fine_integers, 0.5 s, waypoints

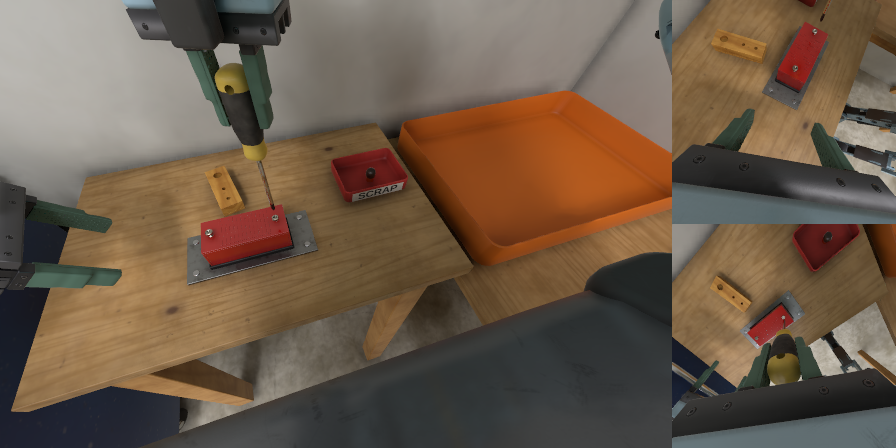R 474 -8 239, 1 -1 -100, -42 -91 1, 31. L 450 205 108, 15 -55 -82, -96 -27 0, 80. Base. Camera 198 -22 399, 56 -17 -81, -30 -96 0
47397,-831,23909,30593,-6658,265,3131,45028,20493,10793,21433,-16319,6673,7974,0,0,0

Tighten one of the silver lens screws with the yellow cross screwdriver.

47410,-944,23961,30103,9060,428,0,45010,20490,10805,21431,-16322,6678,7974,0,-12,-1
